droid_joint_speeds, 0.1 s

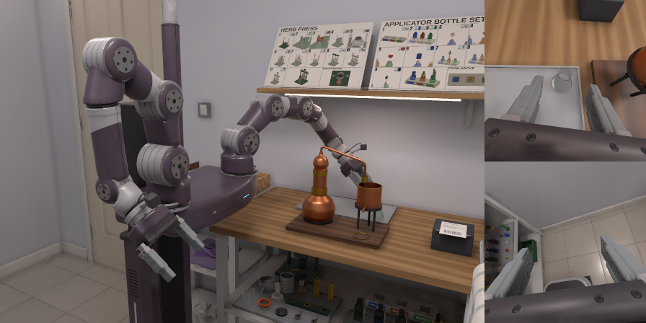R joints 93 2 41 141 78 46 12, 211 -306 186, 72 16 -68, 0 -97 -23, 94. L joints 71 50 32 51 -122 -56 -119, 383 639 134, 70 -12 -71, -17 -98 0, 60. Torso joints 756. Base. Camera 723 -923 591, -49 84 -23, 86 51 0

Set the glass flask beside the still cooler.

[0.01, 0.00, 0.00, 0.00, -0.01, 0.00, 0.00, 0.00, -0.18, 0.36, -0.05, -0.23, 0.12, 0.15, 0.00, 0.36, 0.000, 0.000, 0.000, 0.00]
